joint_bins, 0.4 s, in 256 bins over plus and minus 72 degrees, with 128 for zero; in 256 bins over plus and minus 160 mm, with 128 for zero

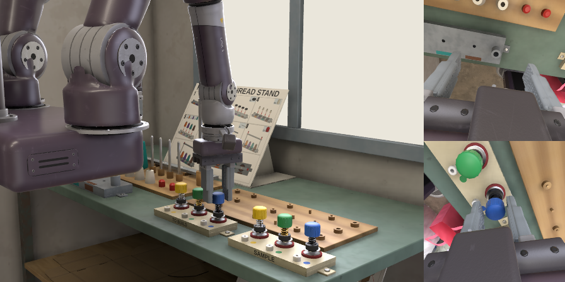R joints -17 25 39 101 1 14 -59, 373 -92 73, 0 0 -100, 96 -26 0, 36. L joints 20 15 27 103 0 35 -20, 396 311 190, 0 0 -100, 0 -100 0, 94. Torso joints 747. Base. Camera -360 -944 385, 63 75 -17, 76 -65 -1

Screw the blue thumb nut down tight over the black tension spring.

128 128 128 127 126 129 38 97 128 128 128 128 128 128 128 255 128 128 128 128
